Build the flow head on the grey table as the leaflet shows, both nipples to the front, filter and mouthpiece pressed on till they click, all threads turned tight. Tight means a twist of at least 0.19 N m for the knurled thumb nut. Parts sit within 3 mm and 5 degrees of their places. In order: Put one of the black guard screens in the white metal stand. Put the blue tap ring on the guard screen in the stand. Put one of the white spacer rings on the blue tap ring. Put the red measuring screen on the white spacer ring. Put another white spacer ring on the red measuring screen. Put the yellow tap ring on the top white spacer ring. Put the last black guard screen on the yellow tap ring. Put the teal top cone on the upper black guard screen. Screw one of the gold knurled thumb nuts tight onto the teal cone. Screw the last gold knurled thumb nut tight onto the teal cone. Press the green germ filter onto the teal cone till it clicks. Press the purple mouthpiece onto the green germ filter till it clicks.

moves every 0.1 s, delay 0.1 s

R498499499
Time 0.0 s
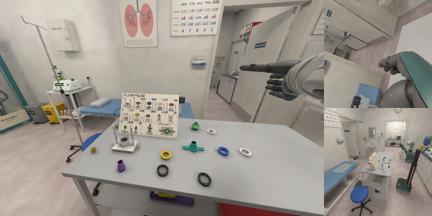C524 R573509333481507598595527516096t515488623i521606624m504606625r487607622l472604602e616538242 E520524

hold
Ri501500500r500489501l500498501
Ri502500500m501500500r500458494l502476507
Ri502500500m502500500r502437467l506446496
Rm502500500r503449447l507439468
Rr502476456l505461455
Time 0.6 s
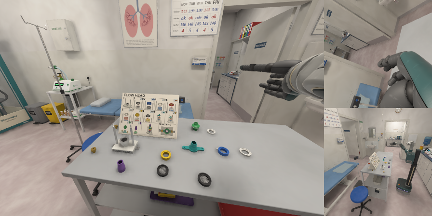C524 R573509333481507598595528516096t515488623i523605624m505606625r488551603l476563606e616538242 E520524

Rl501489465
Rr500500496l500501484
Rr500500498l500501494
R499498499r500501496l501500497
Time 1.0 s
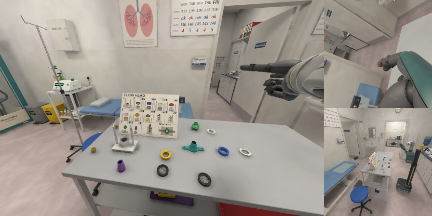C524 R573509333481507598595528516096t515488623i523606624m506606625r490539570l478539562e616538242 E520524

R499495499e501496499
R498489499r500500498e501490499
R498483499r500500499e501485499
R498479499e501481499
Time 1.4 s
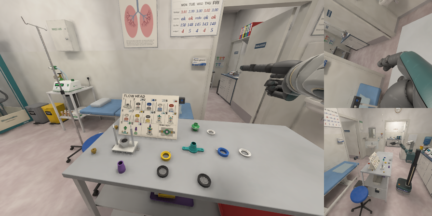C524 R573509333481507598595528516096t515488623i523606624m506606625r490540567l479539560e616537242 E520524

R498474500e500477499
R498472500e500476499
R498473499e500477499
R498476499e501479499
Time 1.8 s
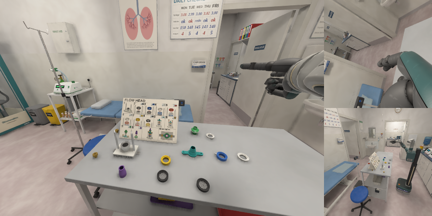C524 R574507333481507598595527516096t515488623i523606624m506606625r490540566l479539560e616536242 E520524

R498477499e501479499
R498477499e501479499
R498477499e501479499
R498477499e501479499
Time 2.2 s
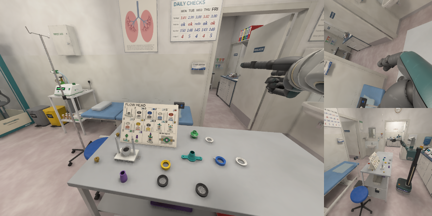C524 R573507333481507598595528516096t515488623i523606624m506606625r490540566l479539560e616536242 E520524

R498477500e501478498
R498478499e501479498
R498478499e501480498
R498479499e501481499
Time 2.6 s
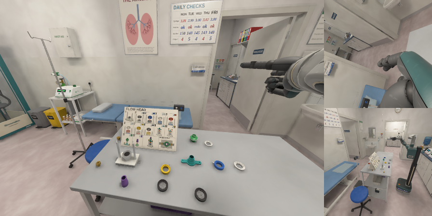C524 R573507333481507598595528516096t515488623i523606624m506606625r490540566l479539560e616536242 E520524

R498477499e501480499
R498478499e501480499
R498477499e501480498
R498481499e501482498
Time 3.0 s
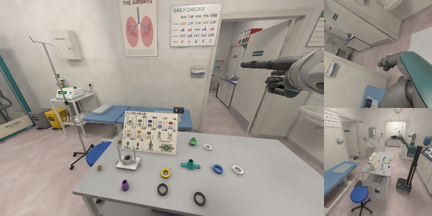C524 R573507333481507598595528516096t515488623i523606624m506606625r490540566l479539560e616536242 E520524

R498481499e501483498
R498482499e501484499
R498481499e501483499
R498482499e502483498
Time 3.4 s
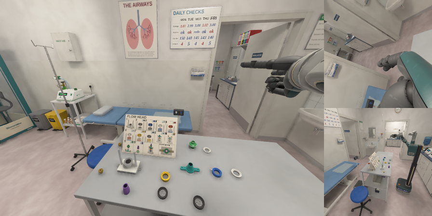C524 R573507333481507598595528516096t515488623i523606624m506606625r490540566l479539560e616536242 E520524

R498485499e503484497
R498490500e502489497
Re502496498
R499499499
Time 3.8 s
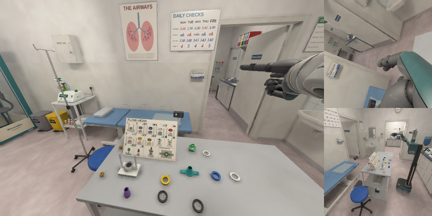C524 R573509333481507598595527516096t515488623i523606624m506606625r490540566l479539560e616537242 E520524

hold
hold
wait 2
R497500500
R497504501499499502500
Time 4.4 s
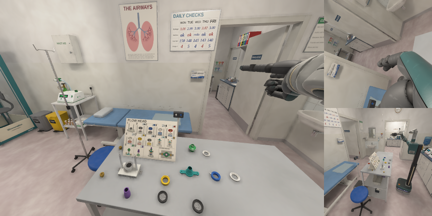C524 R573509333481507598595528516096t515488623i523606624m506606625r490540566l479539560e616538242 E520524

R497509502497497504500
R497514502496495506500
R495518502495494507500
R493523503493493510500e505509493
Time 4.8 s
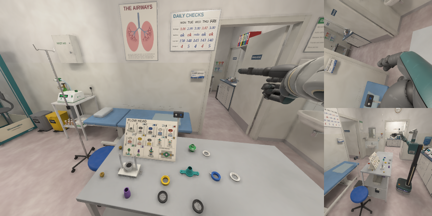C524 R573514334476509597592534519096t515488623i523606624m506606625r490540566l479539560e617541241 E520524

R491527503492492512500e506509490
R490531501491491515500e507512488
R489534499490491517500e507515489
R487534497490490520500e507517488
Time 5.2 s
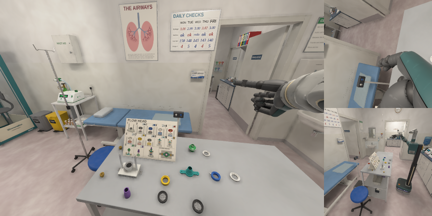C524 R569526335463514592581553524096t515488623i523606624m506606625r490540566l479539560e619545237 E520524

R485535495489490523500e507517486
R483534492488490527500e507518484
R482532490487491529500e507518483
R482528487487492532500e506518481
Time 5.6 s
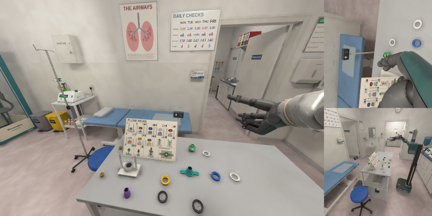C524 R563540332446512583554581523096t515488623i523606624m506606625r490540566l479539560e622552232 E520524

R483523486487493535500e506518478
R484518484487495538500e505519477
R487512484487498540500e504517475
R491507485486500542500e503516474
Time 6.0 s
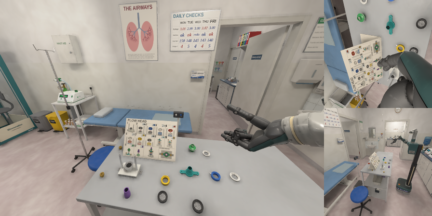C524 R556549327438496578504599509096t515488623i523606624m506606625r490540566l479539560e624559223 E520524

R496502488485503543500e502513474
R503498491485505545500e501512472
R510496494485508545500
R519495497484511546500
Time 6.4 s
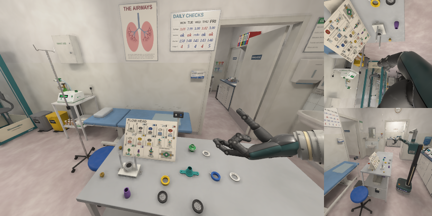C524 R557549323452477584445583491096t515488623i523606624m506606625r490540566l479539560e624564213 E520524

R527497499483514546500
R535501502482516545500
R541506503481518544500
R546512504481521543500
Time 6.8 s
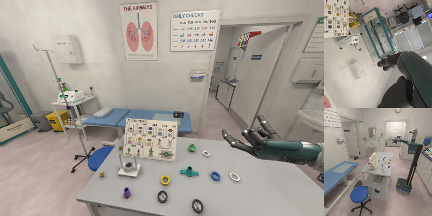C524 R571549323487479597405529493096t515488623i523606624m506606625r490540566l479539560e623565201 E520524

R550519502480523542500
R551527499479524540500
R552533495479524539500
R550539490479525537500
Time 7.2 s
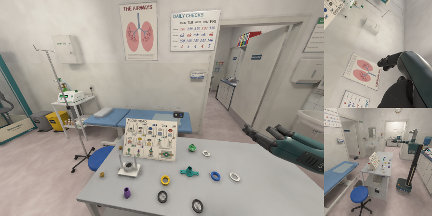C524 R594560324523511597407473525096t515488623i523606624m506606625r490540566l479539560e620563190 E520524

R547543485479525535500
R542546480478525532500
R536547475478524530500
R529548470479524528500
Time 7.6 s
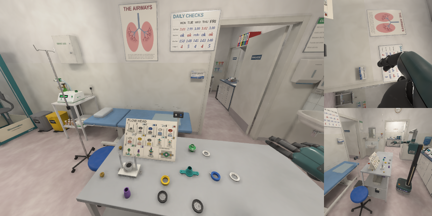C524 R614580316538554575444449565096t515488623i523606624m506606625r490540566l479539560e617557183 E520524

R524545467480523527500e492487485
R518543464480522525500
R513539463481520522500
R508535464482518520500
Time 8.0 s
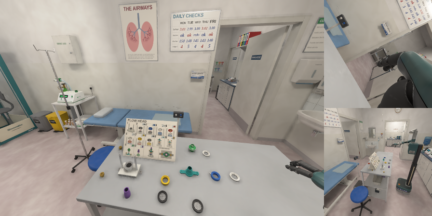C524 R624600301531585543488459590096t515488623i523606624m506606625r490540566l479539560e614551177 E520524

R504531466483517518500
R501526468485515516500
R498522470486513514500
R497517473488511511500
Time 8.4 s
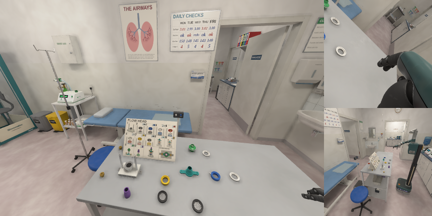C524 R625613286514597517517480596096t515488623i523606624m506606625r490540566l479539560e612546175 E520524

R496514477490510509500
R495510482492508508500
R496507486494506506500
R497504491496504504500
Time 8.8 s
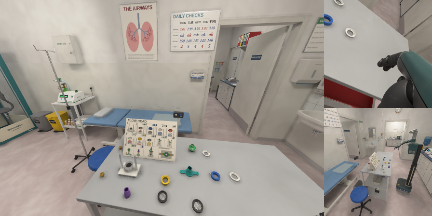C524 R624618277503600503532496595096t515488623i523606624m506606625r490540566l479539560e611544174 E520524

R498503495
R498501498499500501500
hold
hold
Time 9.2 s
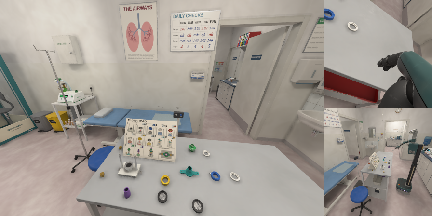C524 R623619275500600500534500594096t515488623i523606624m506606625r490540566l479539560e610543174 E520524

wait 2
R498499500
R497499500
hold
R498499500
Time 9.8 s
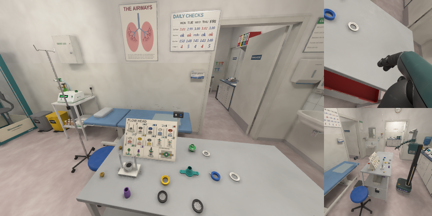C524 R623619275500600500534500594096t515488623i523606624m506606625r490540566l479539560e610543174 E520524

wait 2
B502502502
B507508511
B517518524
B527529539
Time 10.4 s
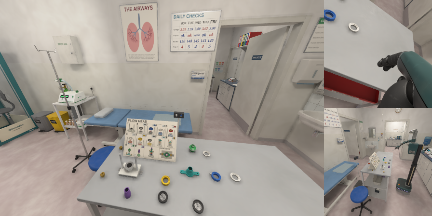C524 R623619275499600501534500594096t515488623i523606624m506606625r490540566l479539560e609543178 E520524

B535538551
B540544559
B542548563
B542548563
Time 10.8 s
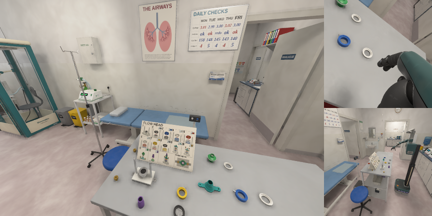C524 R622619275500600500534500594096t515488623i523606624m506606625r490540566l479539560e609543180 E520524

B539545559
B535539552
B528531541
B519521528
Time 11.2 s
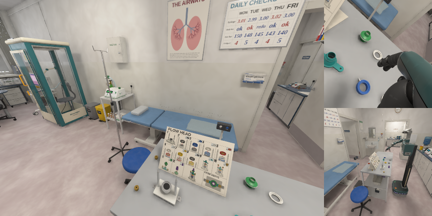C524 R623619274500600500534500594096t515488623i523606624m506606625r490540566l479539560e610543176 E520524

B509509513
hold
hold
hold
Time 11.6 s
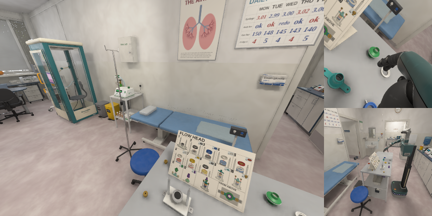C524 R623619274500600500534500594096t515488623i523606624m506606625r490540566l479539560e610543173 E520524

hold
hold
hold
hold
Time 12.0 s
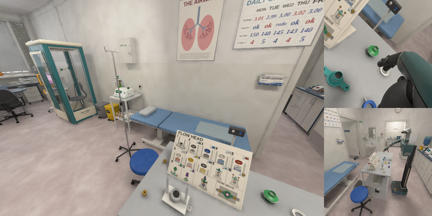C524 R623619275500600500534500594096t515488623i523606624m506606625r490540566l479539560e611543174 E520524

hold
E499501
E486512
E459535
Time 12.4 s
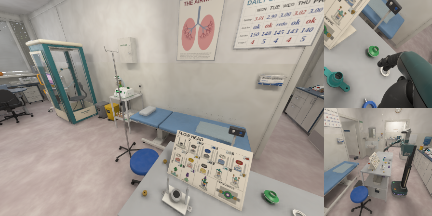C524 R623619275500600500534500594096t515488623i523606624m506606625r490540566l479539560e611543174 E520524

E424564
E395589
E381601
E386597
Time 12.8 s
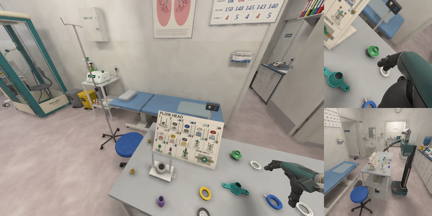C539 R603613311500600500504500600096t515488623i523606624m506606625r490540566l479539560e621537211 E502539

E410577
E445547
hold
hold
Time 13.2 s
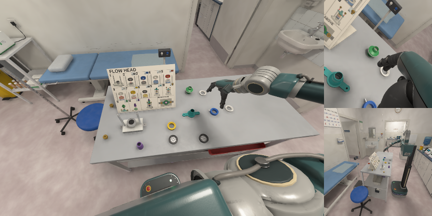C557 R567607346500600500468500595096t515488623i523606624m506606625r490540566l479539560e620531259 E481557

hold
hold
hold
hold
R489506492500492500500t500504501i500493501m500496500
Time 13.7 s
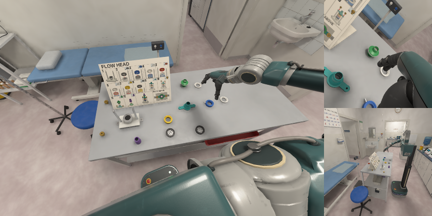C558 R565607347500600500467500594096t515488623i523606624m506606625r490540566l479539560e619531261 E480558

R479513484500483500500m500495500
R468520475500474500500t500504501m500495500
R462525470500469500500t500503501m500499500
R458528467500465500500t500510502i500496501m500497501r500501499l500500499
